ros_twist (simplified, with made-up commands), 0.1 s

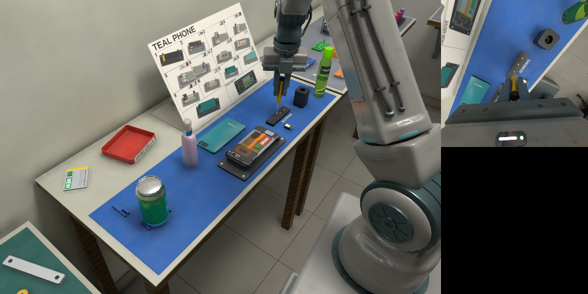R 431 -348 837, 0 1 -100, -86 -52 -1, 14. Base. Camera 120 431 1359, 41 -62 -67, -84 -55 0

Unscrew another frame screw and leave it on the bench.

twist: {linear: {x: 0.002, y: -0.003, z: -0.003}, angular: {x: 0.00, y: 0.00, z: 0.00}}
gripper: {position: 0.000}
cmd_vel: {linear: {x: 0.000, y: 0.000}, angular: {z: 0.00}}
